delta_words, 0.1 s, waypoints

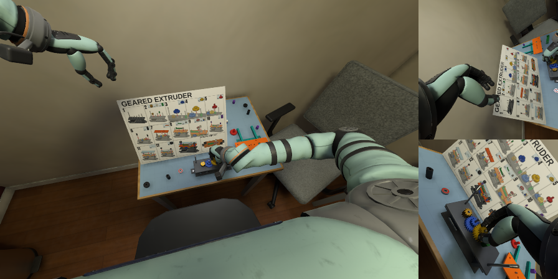R 34 596 269, -3 100 -1, -53 0 85, 12, tips 12 25 104, 20 50 106, 6 50 105. L -251 241 320, 0 100 1, -59 1 -81, 20, tips 13 -23 105, 20 -56 105, 5 -56 105. Base. Head -13 54. Camera 678, 1 85 53, 100 -2 0

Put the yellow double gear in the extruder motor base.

R down 1 tipaway 0 close 12t502517494i498491497m500493497 L left 1 tipaway 0 open 1t500500500i500500500m500500500 B500500500 E500499
